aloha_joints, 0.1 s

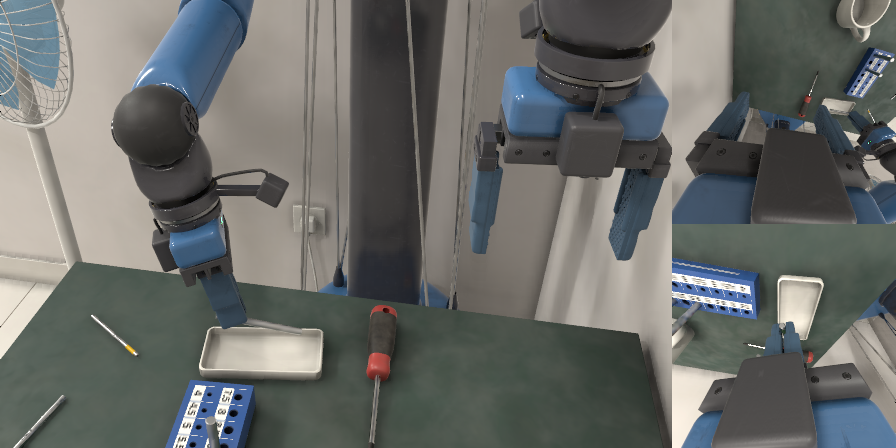R joints 2 9 77 15 -82 70, 509 -174 91, 8 25 -97, -95 -26 -15, 7. L joints -11 37 74 0 -111 11, 628 111 304, 0 0 -100, 0 -100 0, 94. Torso joints 832. Camera 1050 -17 617, -80 -6 -60, -8 100 0
[-0.189, 0.647, 1.287, 0.000, -1.933, 0.189, 1.00, 0.033, 0.165, 1.339, 0.256, -1.432, 1.230, 0.07, 0.832]

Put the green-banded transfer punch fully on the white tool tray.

[-0.189, 0.647, 1.286, 0.000, -1.933, 0.189, 1.00, 0.099, 0.196, 1.235, 0.371, -1.446, 1.236, 0.00, 0.832]
